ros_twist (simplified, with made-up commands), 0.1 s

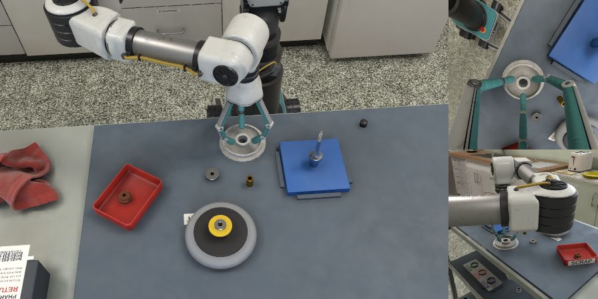R 480 -116 44, 0 0 -100, 100 -2 0, 44, tips 0 -28 199, 24 15 200, -25 14 200. Camera 1156 -205 928, -58 4 -81, 9 100 -2

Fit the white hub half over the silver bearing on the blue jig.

twist: {linear: {x: -0.001, y: -0.002, z: -0.036}, angular: {x: 0.00, y: 0.00, z: 0.00}}
gripper: {position: 0.044}
thumb: {thumb_x: 0.000, thumb_y: 0.000, thumb_z: 0.000}
index: {index_x: 0.000, index_y: 0.000, index_z: 0.000}
middle: {middle_x: 0.000, middle_y: 0.000, middle_z: 0.000}
